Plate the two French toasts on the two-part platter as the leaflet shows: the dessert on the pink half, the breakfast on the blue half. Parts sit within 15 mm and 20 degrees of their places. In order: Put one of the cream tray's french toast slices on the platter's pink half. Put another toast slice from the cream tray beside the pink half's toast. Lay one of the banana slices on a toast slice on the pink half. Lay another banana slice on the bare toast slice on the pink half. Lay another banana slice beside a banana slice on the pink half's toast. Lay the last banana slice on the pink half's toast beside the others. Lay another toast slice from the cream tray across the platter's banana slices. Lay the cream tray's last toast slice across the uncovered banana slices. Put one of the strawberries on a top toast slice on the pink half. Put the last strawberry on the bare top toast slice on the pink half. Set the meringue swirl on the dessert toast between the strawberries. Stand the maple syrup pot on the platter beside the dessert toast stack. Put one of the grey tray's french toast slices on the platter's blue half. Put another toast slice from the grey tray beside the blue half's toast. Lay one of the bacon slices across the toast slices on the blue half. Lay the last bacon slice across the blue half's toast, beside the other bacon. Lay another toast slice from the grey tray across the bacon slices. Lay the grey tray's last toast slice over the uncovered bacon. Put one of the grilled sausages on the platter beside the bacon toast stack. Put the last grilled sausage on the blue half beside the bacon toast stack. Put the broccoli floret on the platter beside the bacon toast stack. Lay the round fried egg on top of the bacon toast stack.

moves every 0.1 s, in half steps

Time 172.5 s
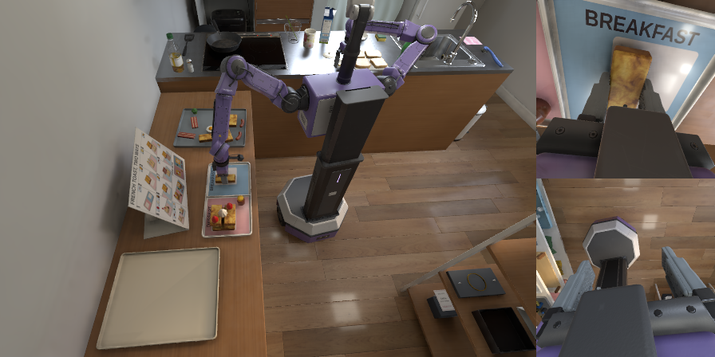C553 R612692603500600500597500525094e690637572 L449754441500600500494500600041e466636494

L500514500e490516506
Le493510504
hold
hold
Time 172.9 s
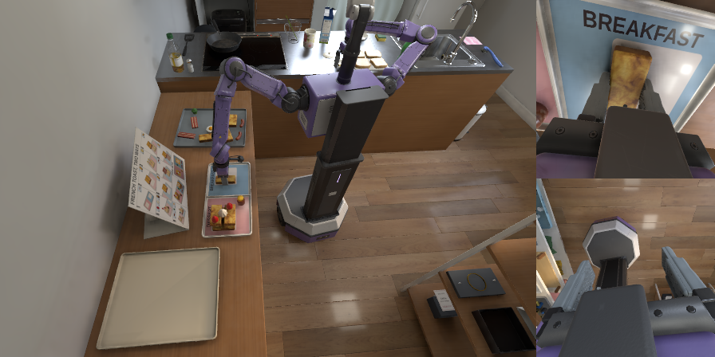C553 R612692603500600500597500525094e690637572 L449756441500600500494500600041e465638495

hold
L500502500501498502515
hold
L502500499
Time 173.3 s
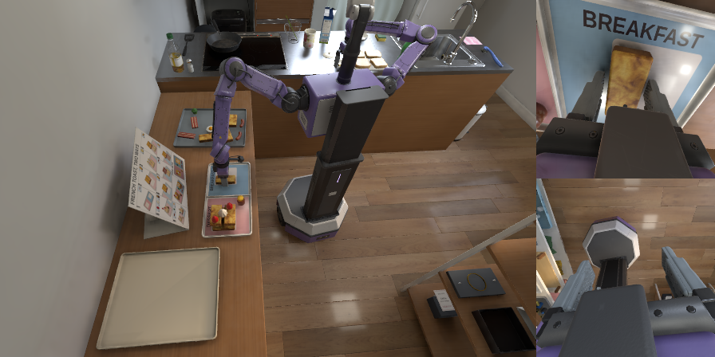C553 R612692603500600500597500525094e690637572 L449756441500600500493499600056e465638494

L502498499500500500500
hold
hold
hold
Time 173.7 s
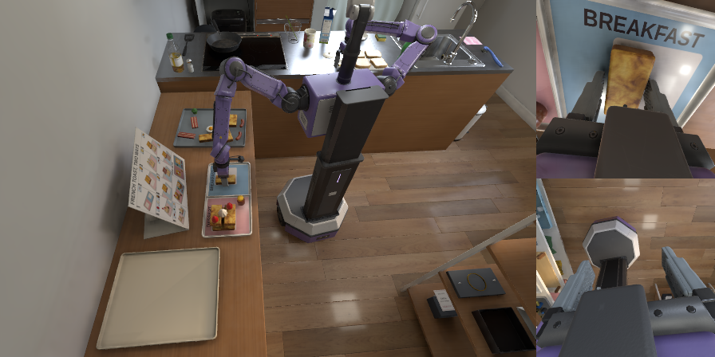C553 R612692603500600500597500525094e690637572 L450756441500600501493499600056e465638494

L500484500e499498519
L499466503e500496537
L499442510498496501500e504490560
L495430524498492501500e513480571
